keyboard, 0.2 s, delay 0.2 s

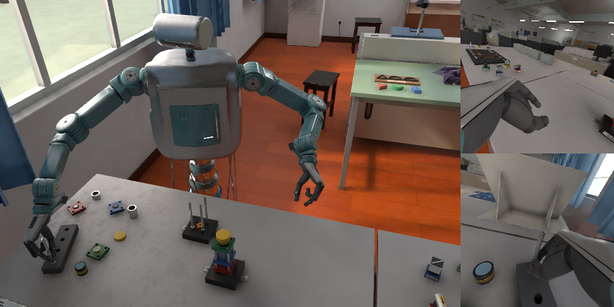R -623 913 812, 38 88 -29, -56 -3 -83, 0, tips 15 37 125, 16 57 126, 7 43 74. L 218 836 963, -55 61 -57, -72 0 69, 11, tips 15 -28 124, 15 -66 125, 6 -44 74. Base. Camera 1770, -2 55 84, 100 4 0

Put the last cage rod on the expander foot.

R> r4 middle 0 0 -2
